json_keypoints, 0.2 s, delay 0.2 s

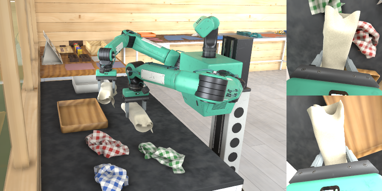R 583 -174 126, 0 0 -100, 97 -26 0, 65. L 526 187 128, 0 -1 -100, 100 -2 0, 65. Base. Camera 896 1359 649, -31 -89 -33, -95 32 2
{"right": {"points": [583.5, -173.8, 246.3, 542.1, -162.9, 126.3, 624.4, -185.0, 126.2]}, "left": {"points": [526.1, 187.9, 248.0, 568.7, 186.3, 128.0, 483.5, 187.7, 128.0]}, "base": [0.0, 0.0, 0.000]}

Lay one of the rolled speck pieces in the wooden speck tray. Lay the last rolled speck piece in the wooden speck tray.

{"right": {"points": [596.7, -166.1, 248.2, 564.2, -146.6, 128.2, 627.5, -187.7, 128.2]}, "left": {"points": [525.5, 188.1, 249.6, 563.2, 186.5, 129.7, 487.9, 187.7, 129.6]}, "base": [0.3, 0.2, 0.000]}
